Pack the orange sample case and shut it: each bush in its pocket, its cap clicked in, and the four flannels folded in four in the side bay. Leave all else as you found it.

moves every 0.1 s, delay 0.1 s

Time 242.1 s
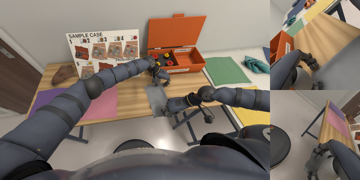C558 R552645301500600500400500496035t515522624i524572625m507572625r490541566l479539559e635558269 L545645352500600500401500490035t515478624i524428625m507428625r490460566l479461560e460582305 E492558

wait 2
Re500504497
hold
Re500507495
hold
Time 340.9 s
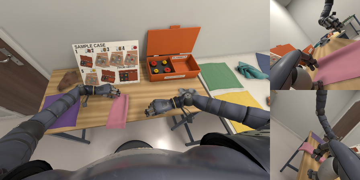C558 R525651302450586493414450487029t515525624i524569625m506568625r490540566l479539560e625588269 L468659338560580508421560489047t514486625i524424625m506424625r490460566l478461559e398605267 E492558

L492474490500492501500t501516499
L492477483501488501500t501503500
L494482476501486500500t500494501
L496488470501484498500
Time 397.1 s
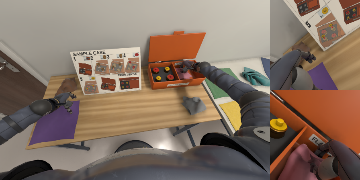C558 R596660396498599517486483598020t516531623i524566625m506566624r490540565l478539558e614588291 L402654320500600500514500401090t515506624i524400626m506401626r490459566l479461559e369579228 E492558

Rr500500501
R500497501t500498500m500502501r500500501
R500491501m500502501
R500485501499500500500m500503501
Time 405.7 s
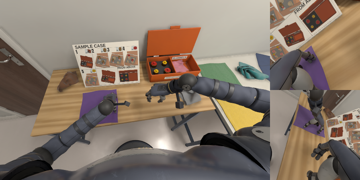C558 R529637318500600500403500523036t515521624i524572626m506573626r490540566l479538559e625579282 L469664326500600501514501401090t515506624i524400626m506401625r490459566l479461559e412622249 E492558

R497500498
hold
hold
R496502498500498500500t500501500i500499500m500499500 L498495500499502500500t500495500i500504500m500504500
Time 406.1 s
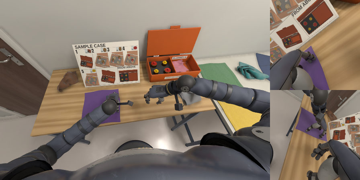C558 R528637316500600500402500521036t515521624i524572626m506573626r490540566l479538559e624580282 L471664326500600501514501401090t515505624i524400626m506401625r490459566l479461559e413622249 E492558

R491503496500496500500 L496488501499504500500t500487500i500511500m500512500
R484505493500495500500 L493480504500506500500i500511500m500512500
R479506491500494500500 L491476506500508500500t500488500i500510500m500512500
R475507490500494500500 L488480508500511500500t500488500i500511500m500512500
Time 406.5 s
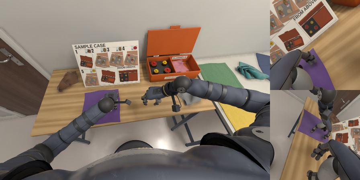C558 R522639314500600500401500514035t515522624i524572626m506572626r490540566l479538559e620584285 L469657327500600500505500400065t515493624i524412626m506413625r490459566l479461559e408619251 E492558

R473506491500495500500 L486488509500514500500t500488500i500511500m500512500
R473505492500495500500 L485494510500516500500t500490500i500511500m500512500
R473505492500495500500 L485496511500517499500t500497500i500505500m500505500
R473505492500496500500 L485497510500517499500t500498500i500506500m500504500
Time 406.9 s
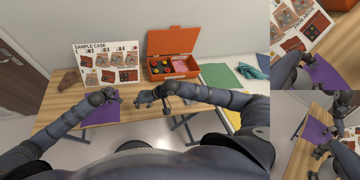C558 R511642310500600500400500507035t515522624i524572626m506572626r490540566l479538559e612592290 L463654331500600500483500402040t515481624i524425626m506427625r490459566l479461559e399613253 E492558

R472505492500496500500 L485497510500516500500t500498500
R473505492500496500500 L485496510500516500500t500495499i500504499m500503499
R473504492500496500500 L485497510500517500500t501481496i499510498m500510497r500500498l500500498
R473504492500496500500 L485497511500517500500t500496499i500502499m500502499r501500500l501500500
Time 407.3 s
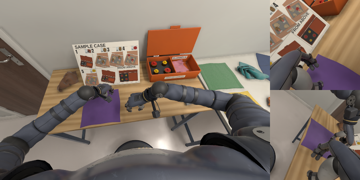C558 R499644307500600500400500501035t515522624i524572626m506572626r490540566l479538559e601598295 L457652336499600500459500409029t516475623i524431625m506431624r490459566l479461559e390605256 E492558

R473504492500495500500 L485497511500516500500t499503501i500498501m500498501r500500501l500500501
R473505492500496500500 L485496510500516499500t499509502r500500501l500500501
R472505492500496501500e474508509 L486497509500516499500
R472505492500496500500 L487498509500516500500i500499500
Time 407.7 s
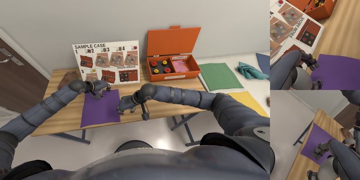C558 R487646303500600500400500494035t515522624i524572626m506572626r490540566l479538559e590603298 L451651340500600500439500421033t515477624i524429626m506429625r490460566l478461560e385597259 E492558

R472505494501497500500 L488499509500517500500
R471505494500497500500 L488499509500517500500
R470505494 L489500508500516500500
R469505495500498501500 L490502507500516500500
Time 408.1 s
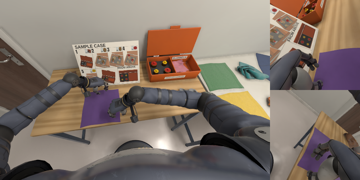C558 R475648301501600500400501490035t515522624i524572626m506572626r490540566l479538559e577606301 L445651344500600500421500438033t515477624i524429626m506429625r490460566l478461559e384593263 E492558

R468505495 L491502506500517500500
R468505496501499500500 L492502506500517500500
R468506496501499500500 L492503506500517500500
R468506496 L492504505500516500500
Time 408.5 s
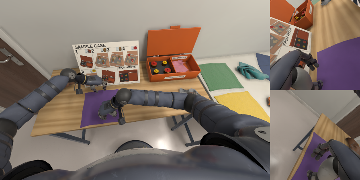C558 R461651299500600500401501488035t515522624i524572626m506572626r490540566l479538559e564609302 L442652346500600500409500459033t515477624i524429626m506429625r490460566l478461559e387593268 E492558

R469505496500499501500 L493503505500516500500
R472504496 L493503505500515500500e507496514
R476504497500499500500 L494502504500513500500
R481503497 L495502503500510500500
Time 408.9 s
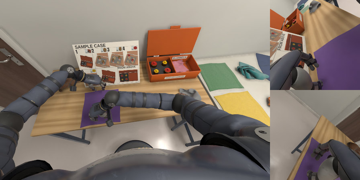C558 R449653297500600500401500487035t515522624i524572626m506572626r490540566l479538559e552610301 L439653348500600500402500480033t515477624i524429626m506429625r490460566l478461559e390592273 E492558

R486502498 L497501502500507500500
R492501498
L500500501500501501500
hold
